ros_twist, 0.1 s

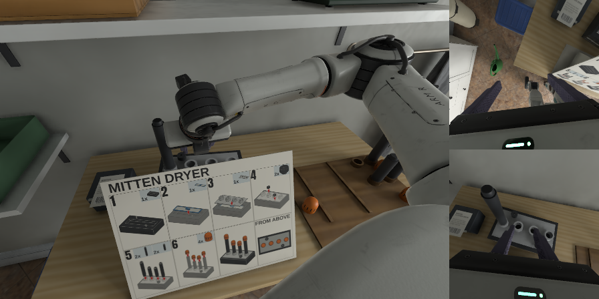R 523 -190 217, 57 -17 -80, -28 -96 0, 52. L 381 260 275, 0 0 -100, 20 -98 0, 128. Base. Head -32 42. Camera 141 -44 570, 63 -39 -67, -53 -85 0

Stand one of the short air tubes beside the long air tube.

right_twist: {linear: {x: -0.103, y: -0.217, z: -0.004}, angular: {x: 0.07, y: 0.10, z: -0.11}}
right_gripper: {position: 0.052}
left_twist: {linear: {x: 0.000, y: 0.000, z: 0.000}, angular: {x: 0.00, y: 0.00, z: 0.00}}
left_gripper: {position: 0.128}
cmd_vel: {linear: {x: 0.000, y: 0.000}, angular: {z: 0.00}}
head: {pan: 0.00, tilt: 0.00}
